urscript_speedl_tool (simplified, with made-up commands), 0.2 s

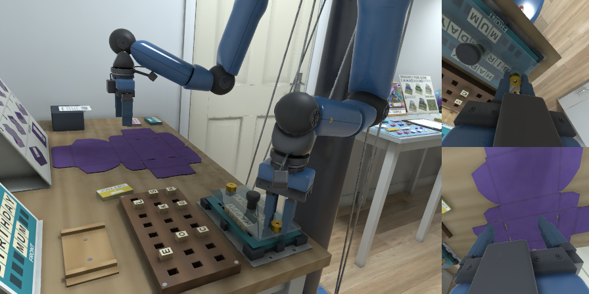R -281 257 936, 0 100 0, -47 0 88, 94. L 143 332 524, 0 100 0, 86 0 -51, 25. Base. Camera 369, 3 33 94, 100 -9 0

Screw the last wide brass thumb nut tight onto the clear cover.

right: speedl(in_tool([0.000, 0.000, 0.000, 0.00, 0.00, 0.00]), a=5)
right: rq_move(0)
left: speedl(in_tool([0.000, 0.000, 0.000, 0.00, 0.00, 0.15]), a=5)
left: rq_move(148)
set_base([0.000, 0.000, 0.00])
